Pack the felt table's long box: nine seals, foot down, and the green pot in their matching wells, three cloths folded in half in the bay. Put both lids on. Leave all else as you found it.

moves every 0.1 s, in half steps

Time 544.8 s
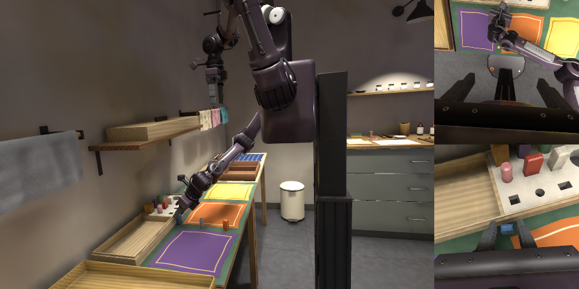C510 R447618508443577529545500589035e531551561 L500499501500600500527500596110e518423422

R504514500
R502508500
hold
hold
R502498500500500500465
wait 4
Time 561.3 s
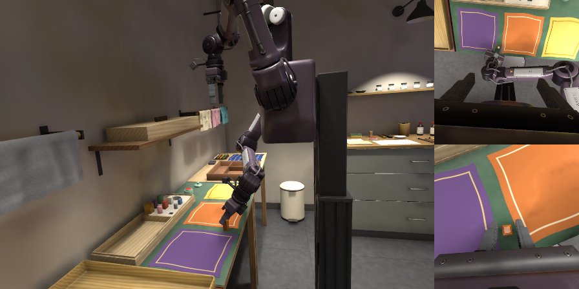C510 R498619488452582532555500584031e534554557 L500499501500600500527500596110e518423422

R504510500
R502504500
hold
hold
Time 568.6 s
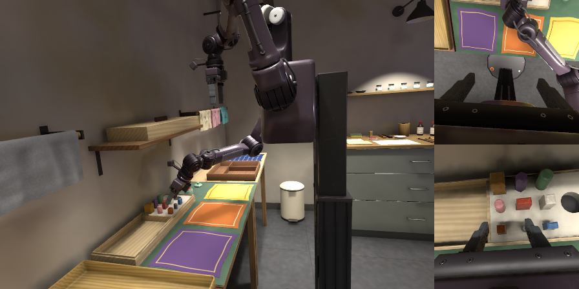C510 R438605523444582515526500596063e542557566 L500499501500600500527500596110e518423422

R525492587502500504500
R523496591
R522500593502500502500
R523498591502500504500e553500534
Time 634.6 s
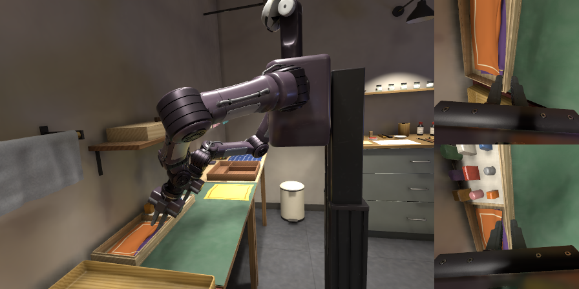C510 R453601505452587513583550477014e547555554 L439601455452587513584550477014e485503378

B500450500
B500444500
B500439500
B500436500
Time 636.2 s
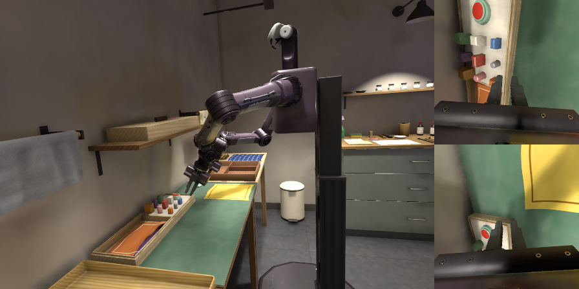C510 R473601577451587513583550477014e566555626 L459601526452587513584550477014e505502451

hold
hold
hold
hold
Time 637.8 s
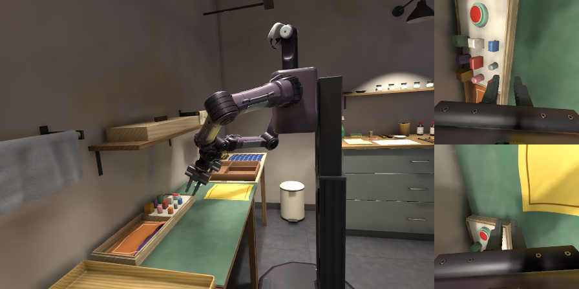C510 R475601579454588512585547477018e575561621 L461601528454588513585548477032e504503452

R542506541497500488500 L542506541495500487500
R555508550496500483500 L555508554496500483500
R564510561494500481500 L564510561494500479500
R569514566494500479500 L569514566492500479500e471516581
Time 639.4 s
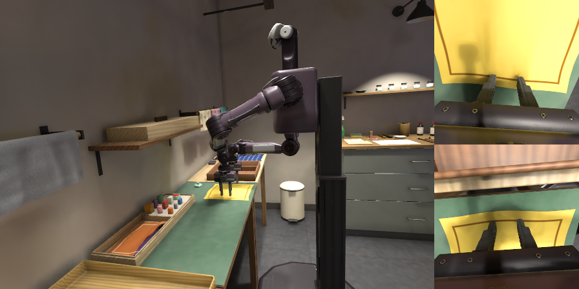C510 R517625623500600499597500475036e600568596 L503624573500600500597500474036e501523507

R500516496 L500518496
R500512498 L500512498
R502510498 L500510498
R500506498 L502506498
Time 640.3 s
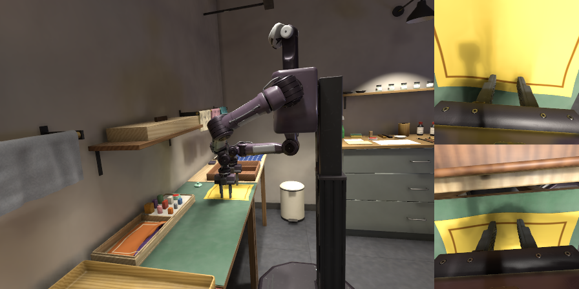C510 R516628623500600500597500475033e601568598 L503628573499600500597500474036e502525508

hold
R502504498500500500497
hold
R502504498498500500497 L500502498500498500497
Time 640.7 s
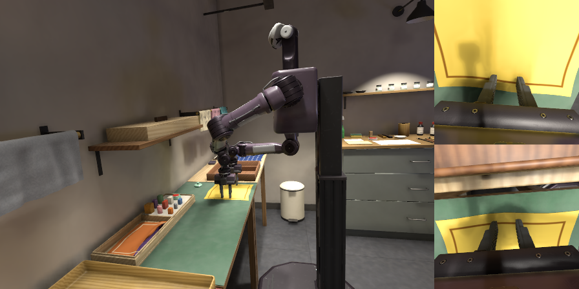C510 R516628623500600500597500475028e601568599 L503628573500600500597500474031e502525508

hold
R502504498500500500497 L502502498500500500497
hold
R502504498500500500497 L502502498500500500497
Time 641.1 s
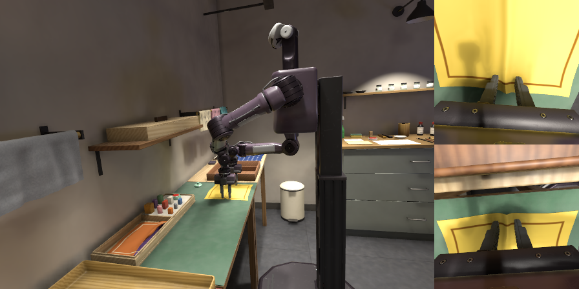C510 R516628623500600500597500475024e601568598 L503628573500600500597500475026e502525508

hold
R502504498500500500497 L500502498500500500497
hold
R502504498498500500497 L500502498500500500497
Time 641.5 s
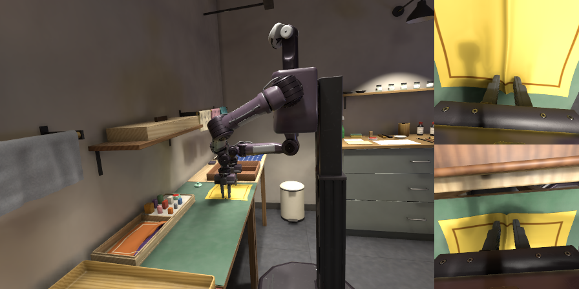C510 R516628623500600500597500475019e601568599 L503628573500600500597500475021e502525508

hold
R502504498500500500497 L502502496500500500497
hold
R502504498500500500497 L502502498500500500497
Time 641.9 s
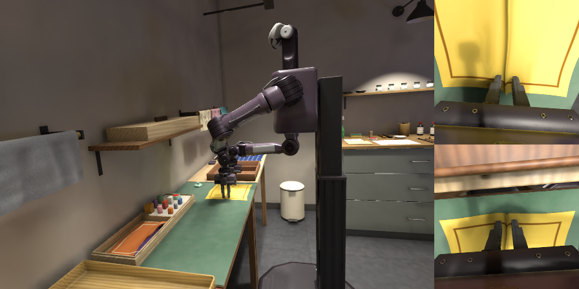C510 R516628623500600500597500475014e601568598 L503628573500600500597500475016e502525508

hold
R502504498500500500497 L502502496500500498497
hold
R502504500498500500497 L500502498500500500497
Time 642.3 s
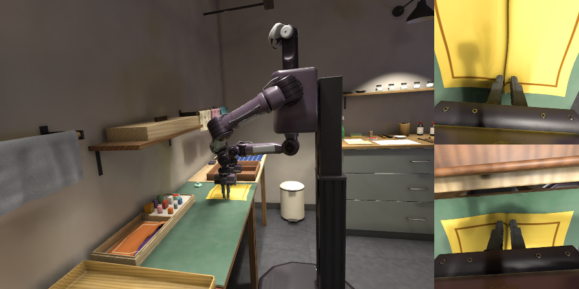C510 R516628623500600500597500475008e601568598 L503628573500600500597500475011e502525508

hold
R502504498500500500497 L502502496500500500497
hold
L502502496500500500497
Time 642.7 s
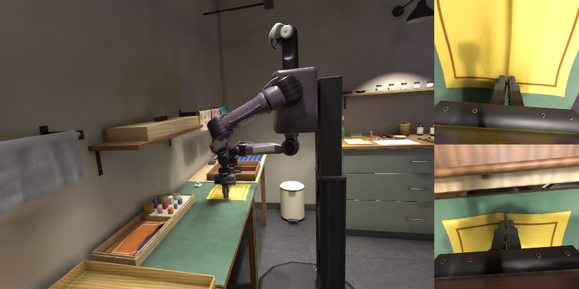C510 R516628623500600500597500475003e601568598 L503628573500600500597500475003e502525508

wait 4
L502502496500500500507
hold
hold
hold
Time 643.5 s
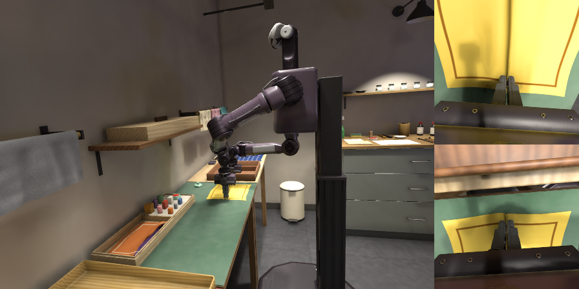C510 R516628623500600500597500475003e601568598 L503628573499600500597501474003e502525507

hold
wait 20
R502498498500500500497 L502496496500500498504
R502488498 L502488496
R502476500 L500474498
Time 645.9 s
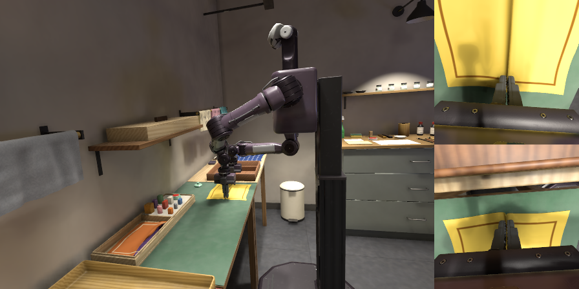C510 R516626623500600500597500475003e601568598 L503626573500600500597500474003e502524507

R502464498500500500504 L502464498
R502454498 L502454498
R500446498 L502448498
R500442498 L500442498
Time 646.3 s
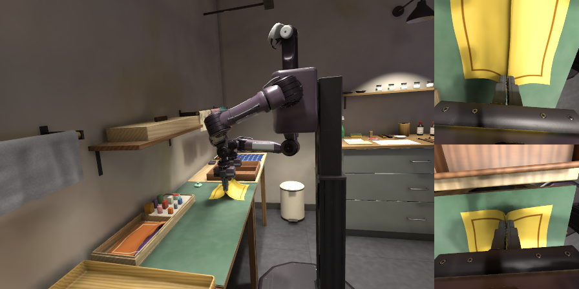C510 R516616623500600500597500475003e599567592 L503616573500600500597500475003e499520505

R498440498 L500440496e484456500
R495440491 L495440491e480438500
R492442483502500502500e489498493 L490442483500500504500e481434492
R485450472503500512500e512500503 L483450472503500512500e485448474
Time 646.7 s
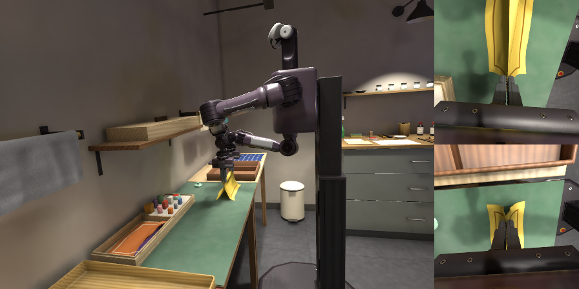C510 R514603621498600500597502475003e595567588 L501603571498600501597502474003e495509503

R478456465506500521500 L478456463506500521500e488462461
R474462459507500525500 L472462457505500525500
R471466455505500525500 L471468455505500525500
R469470454506500523500 L469470454506500523500
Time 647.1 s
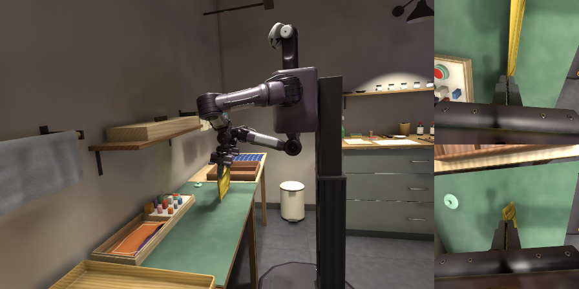C510 R508595612481598505595520475002e602567590 L495595562480598505595521475003e493501493

R469472454506502523500 L467472454506500523500
R469472452505502525500 L467472454506502523500
R469474452506500523500 L469474452506502523500
R469476450506500523500 L469478450506500521500
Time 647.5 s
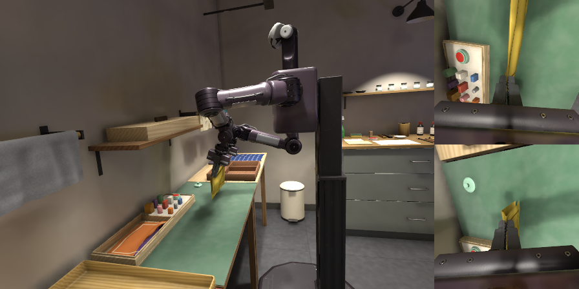C510 R501590601464593510590537476002e605567604 L487590551464593510589537475003e494497480

R469482448504500521500 L469482450506500521500
R467486448502500518500 L469486448504500519500
R467488448502500516500 L469488446504500517500
R469492448504500517500 L469492446504500517500
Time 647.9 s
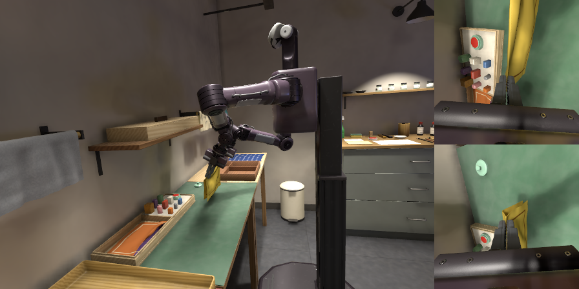C510 R494587590452587513584549477002e597564622 L480587540452587513584550477003e497496466

R469494446504500515500 L469494446504500515500
R469496448502500514500 L471496449504500515500
R469496446502498514500 L471496449504500515500
R471498447502498514500 L471496447504500515500
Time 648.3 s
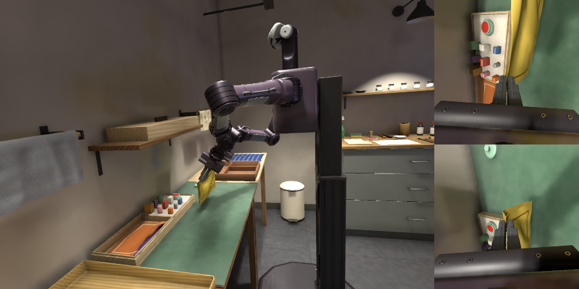C510 R487586578443581515578559479003e581557634 L473586528443581515578559479003e505495450

R473496447502500514500 L471496449504500515500
R473496451502500514500 L473496451504500515500
R475496455503500512500 L475496453502500514500e552508447
R478498461503500510500 L478496461503502512500e549512455
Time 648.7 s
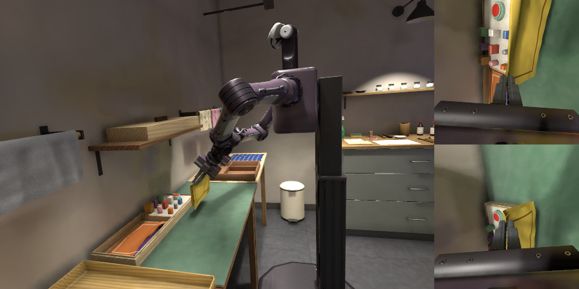C510 R481586567435574518572567480003e564549636 L467586518435574517572567481003e516496436

R483498468503500508500 L483496468503502510500e540508466
R488496477501498506500 L488498477e526506479
R494496485500498504500 L492498485502500504500e519510488
R499498494500500504500 L497498494e507502495
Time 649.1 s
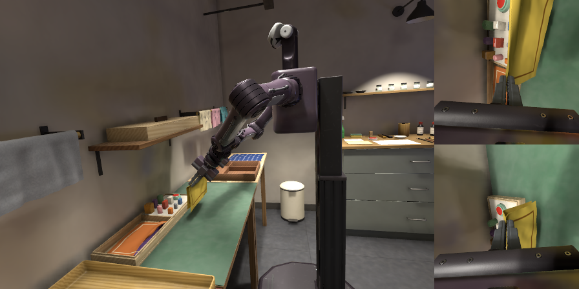C510 R478586563432571518569570481003e556546633 L464586513432571519569570481003e524497431

L500496500500500502500
L502496502
hold
R502498502
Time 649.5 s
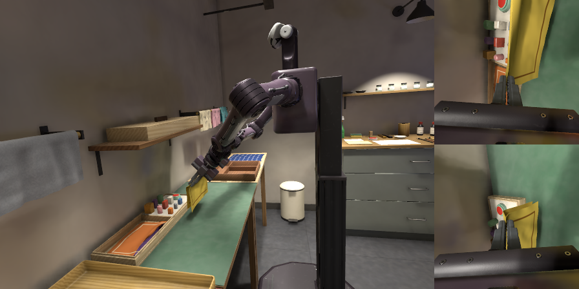C510 R478586563432571518568571481003e556545634 L464585513432571519568571481003e524497430

hold
L504500502
hold
L504500502
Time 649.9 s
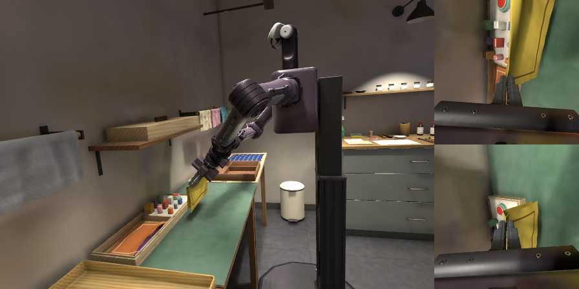C510 R478586563432571518568570481003e556545634 L464586513432571519568571481003e524497431

hold
hold
hold
hold
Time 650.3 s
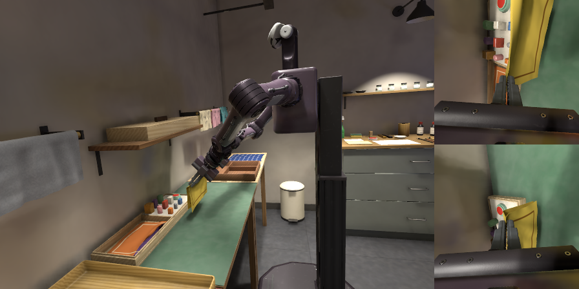C510 R478586563432571518568571481003e556545634 L464586513432571519568571481003e524497431

hold
hold
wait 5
B500501500
B500507500
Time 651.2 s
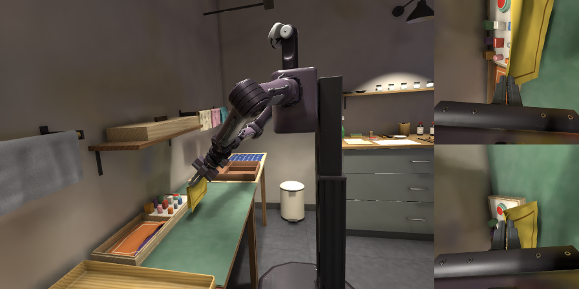C510 R478586563432571518568571481003e556545633 L464586513432571519568571481003e524497430

B501516500
B501526500
B502535500
B502542499
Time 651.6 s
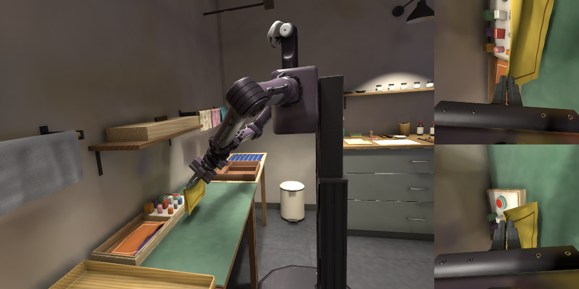C510 R475586553432571518568571481003e552545624 L461586504432571518568571481003e520497421

B502548499
B502553500
B503555500
B503557500
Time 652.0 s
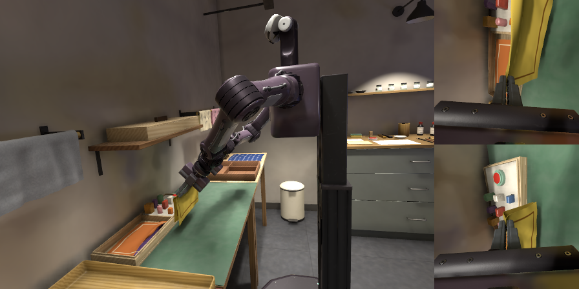C510 R468585531432571518568571481003e545545602 L454586482432571519568571481003e513497399

B502557499
B502555499
B502551500
B502546500
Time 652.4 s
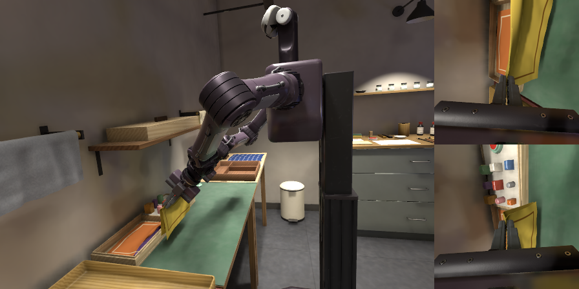C510 R460586508432571519568571481003e538545579 L446586458432571519568571481003e506497376

B502540500
B502532500
B501524500
B501515500
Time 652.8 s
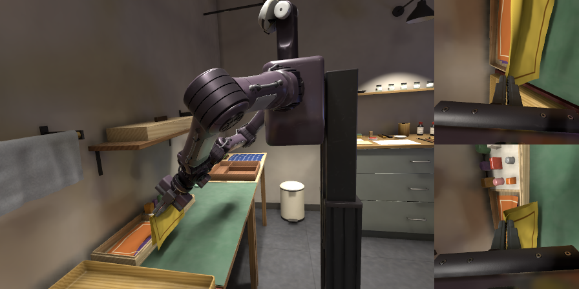C510 R456586494432571519568570481003e534545565 L442586444432571519568571481003e501497362

hold
hold
B500500500
hold
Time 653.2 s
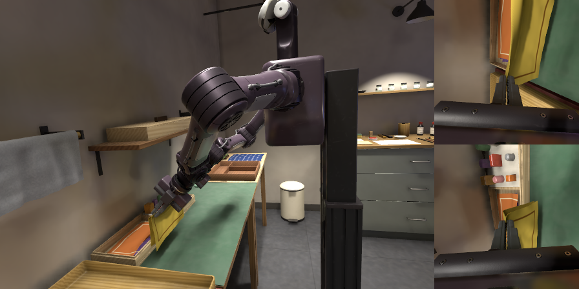C510 R455586494432571518568570481003e533545564 L441586444432571519568571481003e500497361

hold
hold
hold
hold
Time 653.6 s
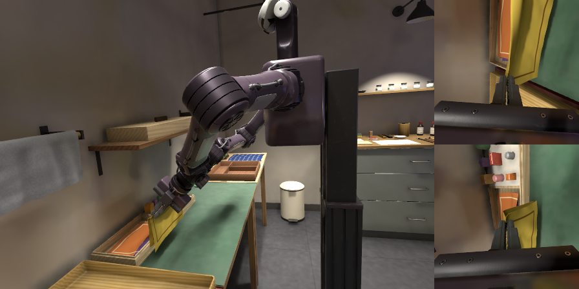C510 R455586492432571519568571481003e533545563 L441586443432571519568571481003e501497361

hold
hold
hold
hold
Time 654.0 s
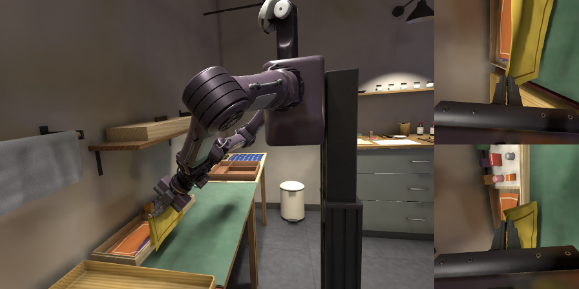C510 R455586493432571518568571481003e533545564 L441586443432571519568571481003e500497361

hold
hold
R496498504500500502500 L496498504500500502500
R487498507502500504500 L487496507502500504500
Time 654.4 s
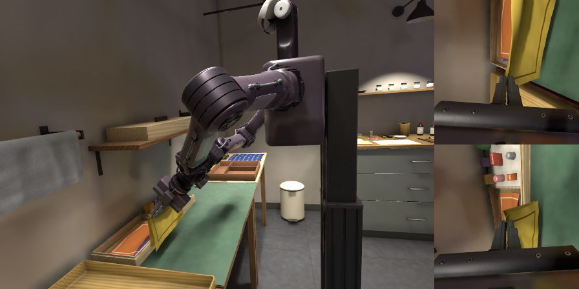C510 R454585493431570519568571481003e533545564 L440586443431570519568571481003e500497361

R475496509501500506500 L477496510501500506500
R469496511503500508500 L468496513503500508500
R460496514503500510500 L460496516503500510500
R454496515503500512500 L456496519503500512500
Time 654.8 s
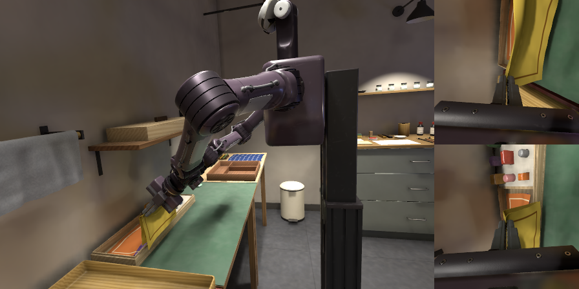C510 R446585496427565520563576483003e528540564 L432585446427565520563576482003e497498364

R450496517503498512500 L452496519503500512500
R450496517503498510500 L452494519503500512500
R452498515503500508500 L452496517503500510500e471502529
R452498515501500508500 L454500517503500508500
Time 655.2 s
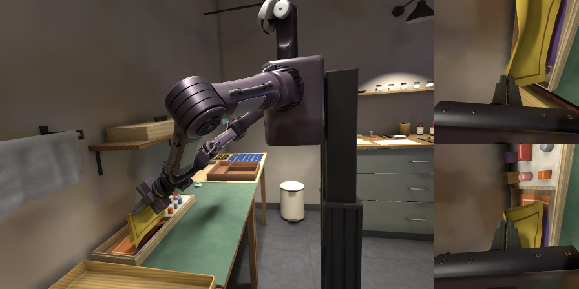C510 R434585499422559521557581485003e523534564 L421585450422559522557581484003e491500369

R452500515501500506500 L452500517
R452502515502500504500 L452502515502500504500
R452504515500500504500 L452502515
R452502517500500504500 L454504513500500504500
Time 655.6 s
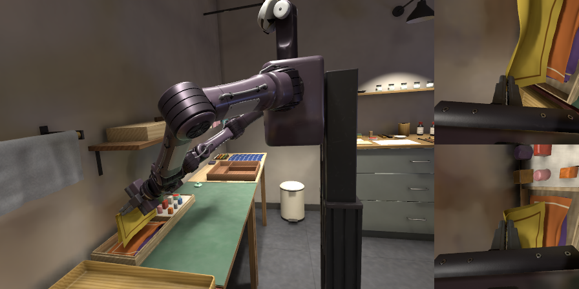C510 R423586502420557522555582485003e519532561 L409586453421557522555582485003e486501375

R454502515 L454502515500500504500
R454504515502500504500 L454502515502500504500e476506536
R458504514 L456502513
R463502512 L461500512500500502500
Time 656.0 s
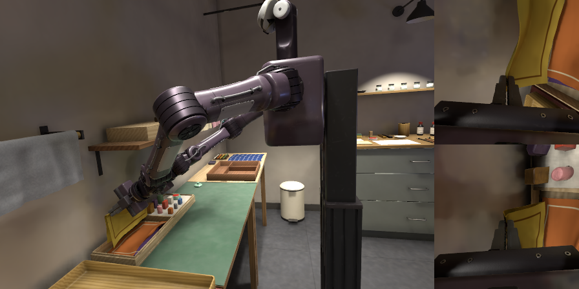C510 R412587505419555522553584486003e516531557 L399587456419555522553584485003e482502381

R469500511500498504500 L469502511500500502500
R473500509 L475502509
R479506508 L479506508500500502500
R483514506 L481512506
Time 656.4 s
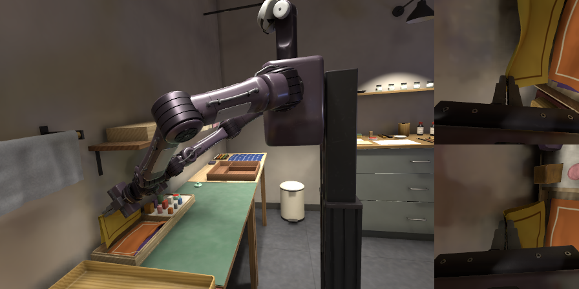C510 R407588506418554522552584486003e515530554 L393588458419554522552584485003e480504386

R489522505500500498500 L487520505500500500500
R494524503498500496500 L494524503500500498500
R500524502 L500524502498500496500
R504524502498500498500 L504524500498500496500
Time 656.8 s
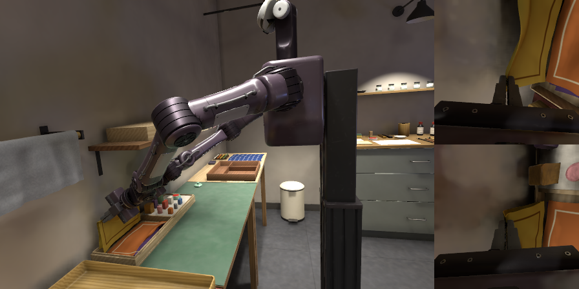C510 R404594507420556521554583485003e514532550 L391595458420556522554583485003e478507389

R512524499499500494500 L512524499499500494500
R520522498499500490500 L521522496497500492500e495502512
R525520495497500490500 L523518494497500492500
R524520497497502492500 L523518494497500492500
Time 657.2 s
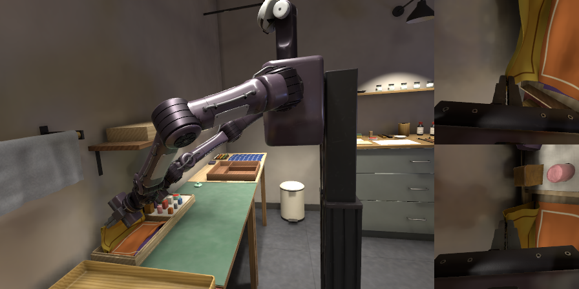C510 R408600506424561521559579484003e515534550 L394600457424561521559579484003e478508390

R524520497497502492500 L525520495497500492500
R525518495497500492500 L525518495497500492500
R523518496499500492500 L525518495499500492500
R525520495499500492500 L525520495497500492500
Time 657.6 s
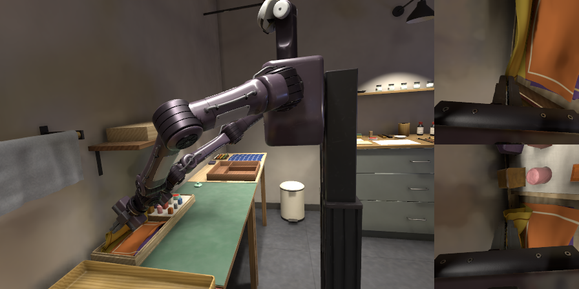C510 R413604505428566520564575483003e517536550 L399605456428566520564575482003e479509389

R525518495497500492500 L525520495497500492500
R524518497497500492500 L524518497497500490500
R524520497497500492500 L525518495497500490500
R525520495497500490500 L525518495497500490500
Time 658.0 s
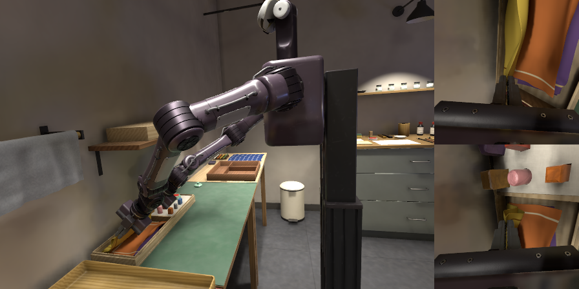C510 R418609504432571518569570481003e519539550 L404609455433572519569570481003e479509388

R525518495497500488500 L525518495497500490500
R527518495496500485500 L525518495495500487500
R527520495496500485500 L527520495496500485500
R525520495496500485500 L527520495496500485500
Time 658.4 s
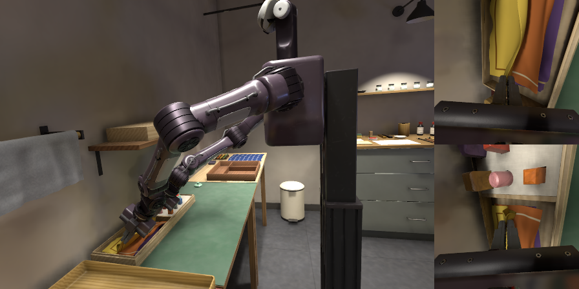C510 R423614502440579516576562479003e521542548 L409614453440578516575562479003e479510389

R527520495496500485500 L525520495496500485500
R527518495496500485500 L525518495496500483500
R527520495496500485500 L527518495496500483500e492500515
R525518495496500485500e498502484 L527518495496500485500
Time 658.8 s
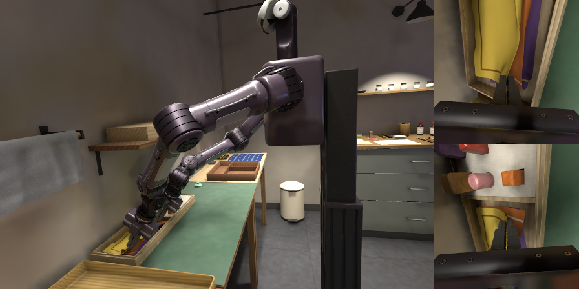C510 R428618501450585514582552477003e523544546 L414619452450585514582552477003e479510390

R523516496498500486500 L523514494495500487500
R518510498497500490500 L519510496497500490500
R512506499 L510506497
R506500501
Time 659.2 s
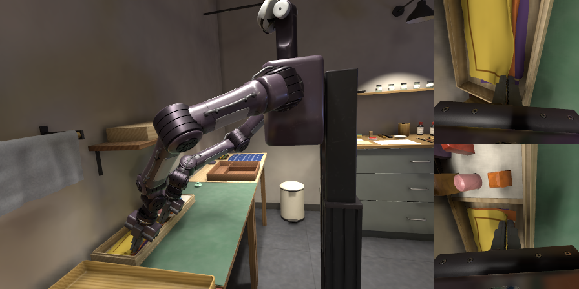C510 R431621500455588512585547476003e523545545 L417621451455588513585547476003e478511391

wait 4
R502496502 L502496502
hold
hold
R502498502
hold
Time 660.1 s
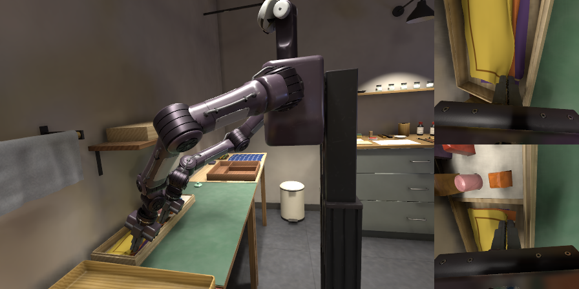C510 R431621500455588512585547477003e523545545 L417621451455588513585547476003e478511391

hold
hold
R504498502500500496500 L504498500498500498500
R506498501499500494500 L506498499499500494500
R508496501497500494500 L506496499497498492500
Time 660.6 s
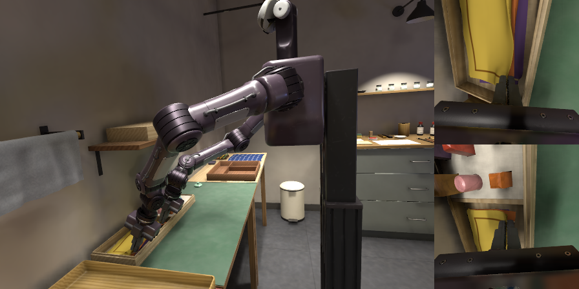C510 R431620500457590512587544476003e523545544 L417621451457590512586544476003e478510391

R512496501497500492500 L508496499497498492500
R510496501499500492500 L508496499497500492500
R508498501499500494500 L506496499499500494500
R504498500498500496500
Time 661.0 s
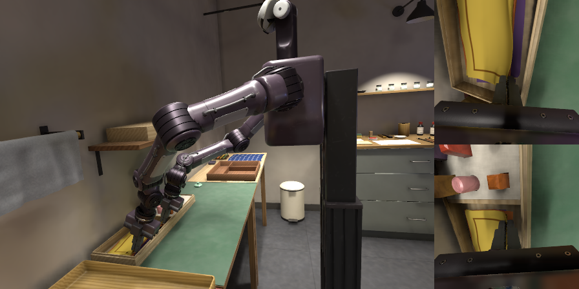C510 R432620500462592510589539476003e523545543 L419620451462592510589539476003e478510392

hold
hold
R504498502
R504498502500500500510 L504498500500500500511
